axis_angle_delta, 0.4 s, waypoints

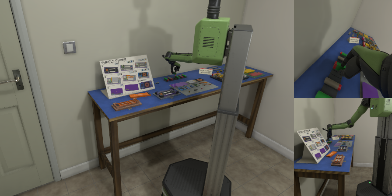R 393 -613 73, 14 -17 -97, -58 -81 6, 4, tips 15 34 124, 16 60 125, 7 45 64, -10 42 56. Base. Camera -70 1253 722, 33 -84 -44, -93 -37 1

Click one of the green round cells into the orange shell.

position: -2.9 5.6 2.2; rotation: -0.29 0.07 0.95 12.9; gripper: 0.0; thumb: 0.1 1.1 -0.3; index: 0.2 -1.2 -0.4; middle: 0.0 0.0 -0.1; ring: 0.0 0.0 0.0
base: 0.0 0.0 0.0
